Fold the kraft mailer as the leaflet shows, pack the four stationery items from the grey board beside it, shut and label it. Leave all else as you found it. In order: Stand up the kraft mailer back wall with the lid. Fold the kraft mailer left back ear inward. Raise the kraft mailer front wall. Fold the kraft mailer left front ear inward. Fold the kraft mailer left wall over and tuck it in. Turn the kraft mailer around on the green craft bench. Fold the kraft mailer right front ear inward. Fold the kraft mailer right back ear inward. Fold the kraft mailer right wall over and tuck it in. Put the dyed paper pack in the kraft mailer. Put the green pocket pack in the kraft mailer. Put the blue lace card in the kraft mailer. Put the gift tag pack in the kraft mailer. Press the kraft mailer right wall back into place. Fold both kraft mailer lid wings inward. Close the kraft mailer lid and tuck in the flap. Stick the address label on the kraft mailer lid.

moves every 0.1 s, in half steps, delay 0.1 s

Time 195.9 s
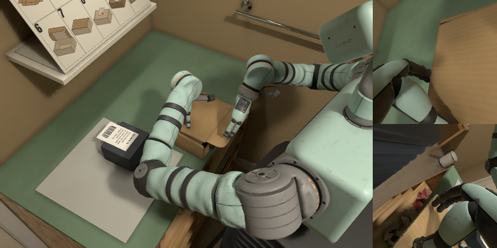C551 R540690405485598510453502412057t512504604i518574605m503574605e615674450 L501700423506597475523474406081t513510603i518411604m503410605e481663342

Lt503497500
hold
Lt503497501
Lt501501501i500501501
R502504498 Lt499499501i500504501m500502500
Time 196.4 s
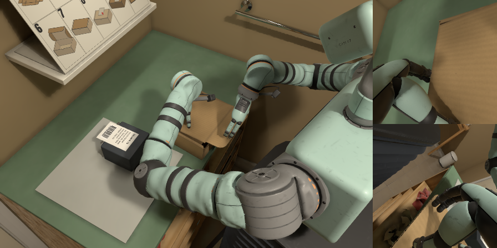C551 R540690405485598510453502412057t512504604i518574605m503574605e615674450 L501700423506597475523474406081t514509603i518411604m503410605e481663342

R502520498 Lt499494501i500506502m500504500
R500532498 Lt499494501i500505502
R500536498 Lt499496501i500504501m500505500
R502536498i500500501 Lt499495502i500507501m500505500
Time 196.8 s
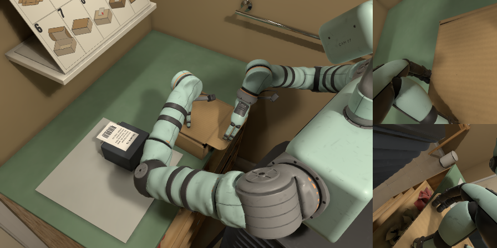C551 R540695405485598510454502411057t512504604i518574605m503574605e617675449 L501700423506597475523474406079t513506604i517414605m503414605e481663342

R502536498 Lt500498501
R502536498 Lt500505499i501495499m500495500
R500540500 Lt500507498i501492498m500492500
R500544500 Lt500507498i501492498
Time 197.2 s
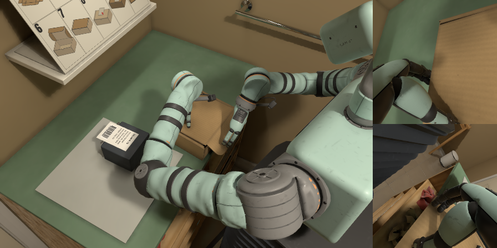C551 R540702405485598510454501411057t512504604i518575606m503573604e620678446 L501700423506597475523474406077t513506605i517416605m504417605e481663342

R498542500m501501502 Lt500505498i500498499
R498528502t501501501 L500496500494500499500t500502499
R494502503502502500500m500501501 L499492504483502497500t500499500i500501500
R493480503 L499488506478502494500t500498501i500502501
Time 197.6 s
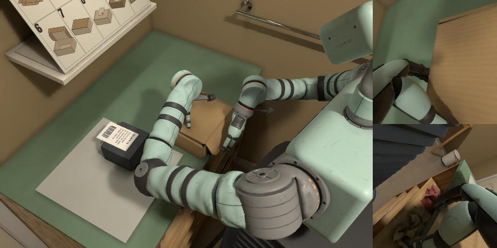C551 R539710405485598510453502412057t514505605i518574606m504575606e622681443 L501700423507596471523471407081t513513602i518409603m503410605e481663343

R491472506 L501488504478500494500t501498501
R491472506500500500500t498499500m499499500 L503488504481500496500t500499501i501505502
R489472506t497499499m498498499 L503490504481502496500
R485472509t496498499 L502490502481502496500i502507503
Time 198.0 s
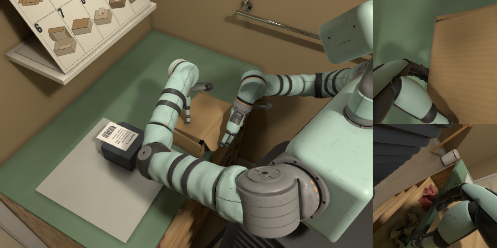C551 R538706406486598510453502412057t515506605i518574606m505576606e619679445 L501698424510590458521457412081t513511603i516407602m503410605e483657351

R484472511 L500490502483502495500
R480472512t496498500m498498500 L500492502485502497500i502508503
R474472515t496499500 L502494502489500498500i502508503
R476474515
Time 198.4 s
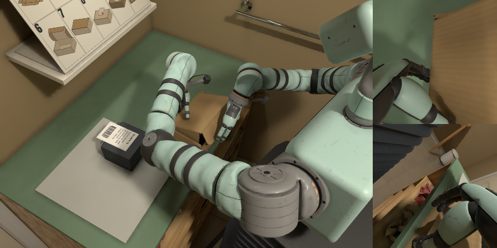C551 R534700409486598510453502412058t513504605i518574606m503574605e615676447 L500697425513583446520444419081t513510603i517409603m503410605e485653357

R483480509 L503498495502502500500i503507503
R489488506 L503498493504502499500
R491494506 L503496495i502506502
R493496503 L503498495504500501500
